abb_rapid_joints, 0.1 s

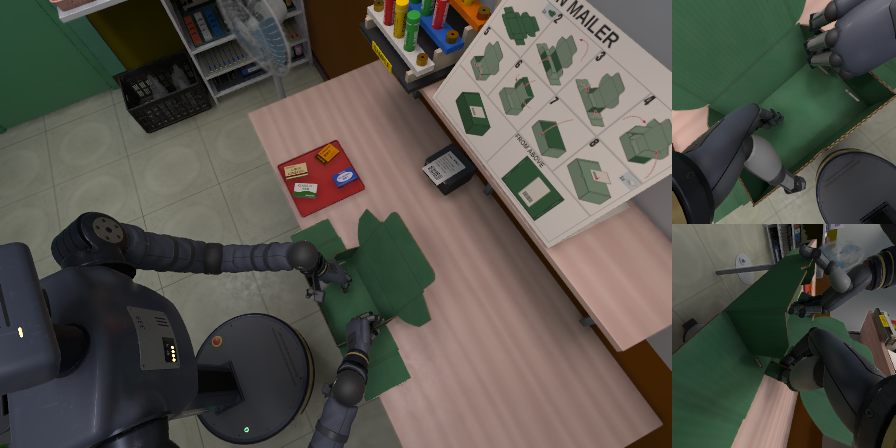R joints 17 41 -38 108 51 -41 -69, 529 -138 898, 70 -1 -72, 1 100 0, 0, tips 13 39 125, 18 51 126, 4 52 124, -13 52 121, -29 50 109. L joints 22 2 -31 100 16 -101 29, 455 14 891, -40 -9 -91, -91 19 38, 96, tips 16 9 122, 21 -106 124, 4 -105 125, -13 -106 122, -28 -104 102. Torso joints 777. Base. Camera 444 -243 1926, 11 39 -91, 89 -44 -7
T_ROB_R: MoveAbsJ [17.2,40.8,-37.6,108.1,51.3,-40.7,-68.5], vmax, fine, tool0;
T_ROB_R: g_MoveTo 0.0;
T_ROB_R: Set_thumb [12.8,38.9,124.8];
T_ROB_R: Set_index [18.0,51.2,125.7];
T_ROB_R: Set_middle [3.8,51.8,124.4];
T_ROB_R: Set_ring [-12.5,51.7,120.7];
T_ROB_R: Set_little [-28.5,49.6,109.4];
T_ROB_L: MoveAbsJ [21.9,1.8,-30.9,100.2,15.6,-100.8,29.0], vmax, fine, tool0;
T_ROB_L: g_MoveTo 96.0;
T_ROB_L: Set_thumb [15.5,9.2,122.2];
T_ROB_L: Set_index [21.1,-105.7,124.2];
T_ROB_L: Set_middle [3.8,-105.0,125.5];
T_ROB_L: Set_ring [-13.0,-106.4,121.7];
T_ROB_L: Set_little [-28.1,-104.4,102.2];
Set_torso [776.8];
Set_base [0.0,0.0,0.0];

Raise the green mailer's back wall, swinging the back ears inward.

T_ROB_R: MoveAbsJ [15.3,40.7,-38.6,106.3,51.2,-37.9,-70.1], vmax, fine, tool0;
T_ROB_R: Set_thumb [19.8,58.9,117.8];
T_ROB_R: Set_index [20.0,39.2,121.7];
T_ROB_R: Set_middle [4.5,48.8,123.3];
T_ROB_R: Set_ring [-11.5,51.6,120.7];
T_ROB_R: Set_little [-27.0,48.4,109.3];
T_ROB_L: MoveAbsJ [22.4,1.5,-30.4,96.1,16.9,-100.4,28.0], vmax, fine, tool0;
T_ROB_L: Set_thumb [14.2,8.3,122.3];
T_ROB_L: Set_middle [3.9,-126.9,120.5];
T_ROB_L: Set_ring [-13.1,-106.4,121.6];
Set_torso [775.5];
Set_base [-0.1,0.0,0.0];
